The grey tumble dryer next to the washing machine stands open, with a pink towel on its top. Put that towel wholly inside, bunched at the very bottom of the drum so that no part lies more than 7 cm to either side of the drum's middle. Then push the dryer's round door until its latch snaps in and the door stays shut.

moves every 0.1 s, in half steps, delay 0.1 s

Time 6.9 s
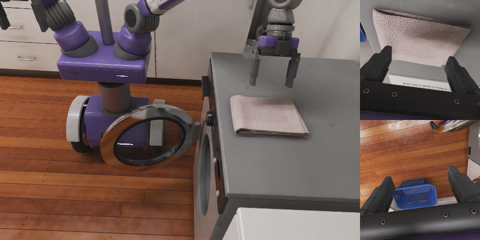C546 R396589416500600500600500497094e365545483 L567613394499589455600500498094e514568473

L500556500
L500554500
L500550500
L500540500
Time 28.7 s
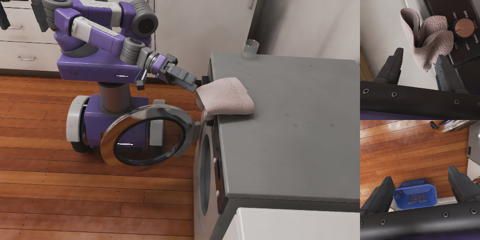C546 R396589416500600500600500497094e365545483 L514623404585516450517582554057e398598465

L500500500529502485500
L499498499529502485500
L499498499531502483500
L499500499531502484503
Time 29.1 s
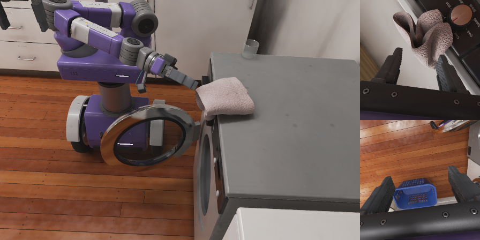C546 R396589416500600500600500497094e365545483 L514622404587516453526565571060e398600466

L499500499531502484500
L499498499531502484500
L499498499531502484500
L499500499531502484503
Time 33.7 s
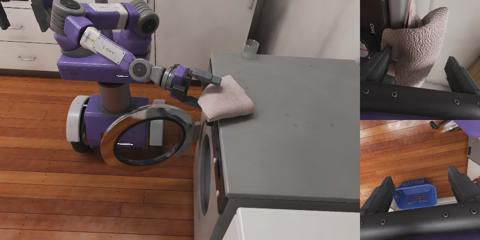C546 R396589416500600500600500497094e365545483 L529625396595514473513401496094e412596450

L435500517497498500500
L432496517494496502500
L451488508485488508500
L476480497478482511497
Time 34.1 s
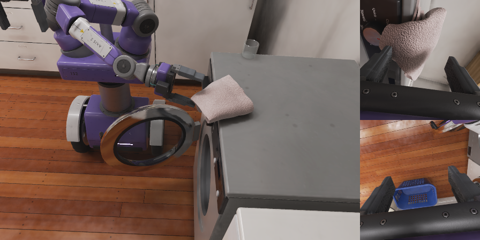C546 R396589416500600500600500497094e365545483 L516625400596514474515401499094e407590459

L489476491475478514500
L494474490474476515495
L495474488474476515500
L495476488472478514500
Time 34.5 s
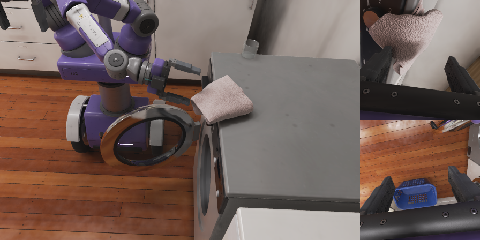C546 R396589416500600500600500497094e365545483 L513619398597521487523405522091e413579460

L492476488474478513500
L494474490474476513497
L495476488474478513500
L497480487472478514500
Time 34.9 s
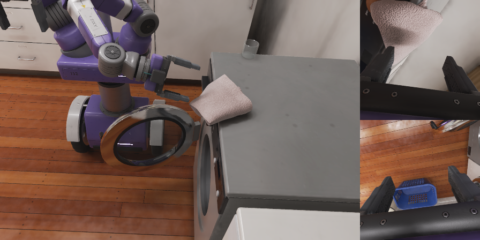C546 R396589416500600500600500497094e365545483 L512614395596529499526414544086e420574458

L501484489474478515500
L508488491475478514496
L515494490474478513500
L520498490474476513500
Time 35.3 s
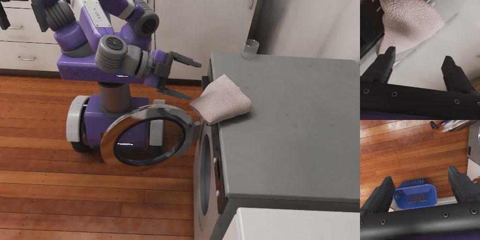C546 R396589416500600500600500497094e365545483 L513611393592539508525428564082e427571455

L523502490472476514500
L526504490472478514495
L526504490475478514500
L526506490475478514500
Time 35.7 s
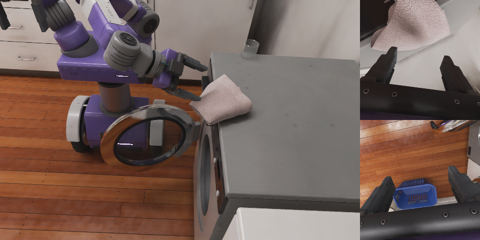C546 R396589416500600500600500497094e365545483 L518611391585550514519445582077e435571450

L526506490472478514500
L526504490472478514496
L525504489474478513500
L526506487474478513500
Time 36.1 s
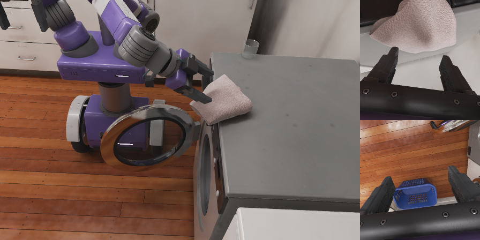C546 R396589416500600500600500497094e365545483 L523612389577562517509464593073e444572447

L525506489474478515500
L525504489474478515496
L526504487474478513500
L526504487474478513500
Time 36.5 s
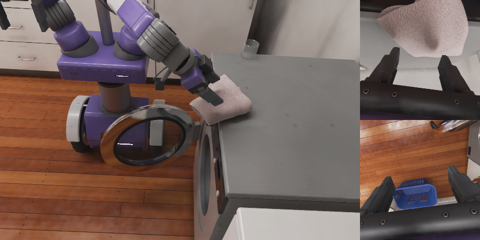C546 R396589416500600500600500497094e365545483 L529613386567573515495484599069e453572444

L522504489475480514500
L520504490478482511497
L516502491484486509500
L510502494488490505500
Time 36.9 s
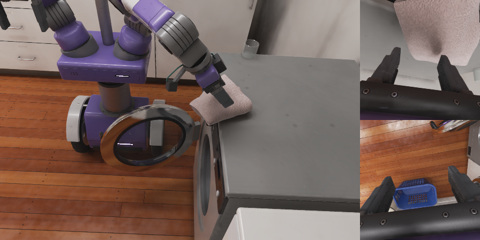C546 R396589417500600500600500497094e365545483 L533614384559580512482498598066e462573442

L506500498493496504500
hold
L500500500500500500500
hold
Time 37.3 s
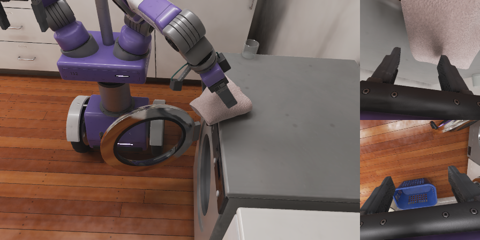C546 R396589416500600500600500497094e365545483 L535614384556582510478504597066e464573442

L501502499
L507512496503496500500
L515524492507492502500
L516532491507490502500
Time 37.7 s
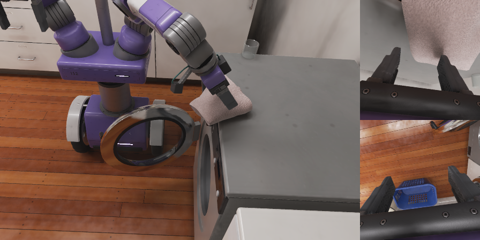C546 R396589417500600500600500497094e365545483 L536616383556582512476502597066e465574441

L516534494507492502500
L510534496504494502500
L506532498503496500500
L503530497
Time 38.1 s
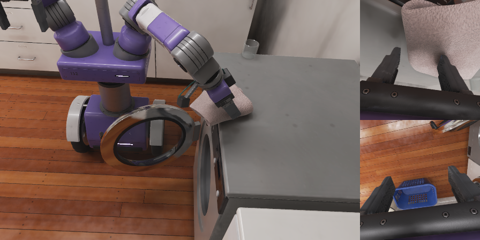C546 R396589416500600500600500497094e365545483 L538623382554582519470497595066e472583437

L503528500501498501500
L503520500
L504512499500500500500
L503508497
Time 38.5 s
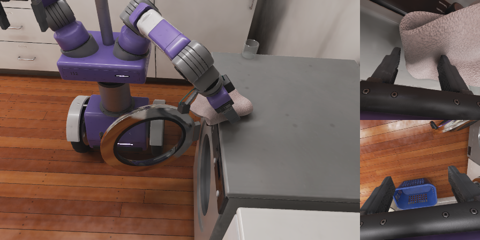C546 R396589417500600500600500497094e365545483 L539627382553582521469496595066e472585435

L501508499497500500472
hold
hold
hold
